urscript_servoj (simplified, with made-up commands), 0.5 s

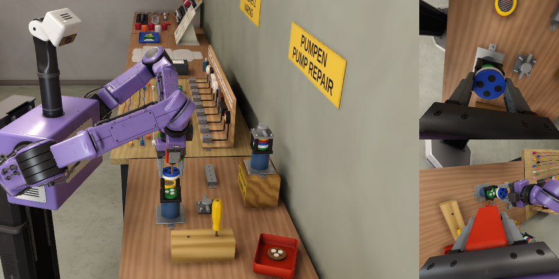R joints 129 39 73 87 2 -104 60, 470 -87 345, -20 52 -83, -28 78 56, 46. L joints 133 36 60 119 -34 -88 29, 403 102 164, -1 1 -100, 91 41 0, 57. Torso joints 729. Base. Camera 810 -1220 938, -19 89 -43, 97 22 4
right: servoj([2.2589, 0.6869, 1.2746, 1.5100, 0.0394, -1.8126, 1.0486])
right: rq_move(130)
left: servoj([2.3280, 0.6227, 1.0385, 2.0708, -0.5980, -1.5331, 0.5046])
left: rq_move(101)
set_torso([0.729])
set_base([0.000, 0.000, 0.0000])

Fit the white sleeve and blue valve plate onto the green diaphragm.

right: servoj([2.2608, 0.6872, 1.2756, 1.5075, 0.0438, -1.8165, 1.0502])
right: rq_move(157)
left: servoj([2.3058, 0.5766, 1.0511, 2.0414, -0.6096, -1.5055, 0.5191])
left: rq_move(114)
set_base([0.000, 0.000, 0.0002])
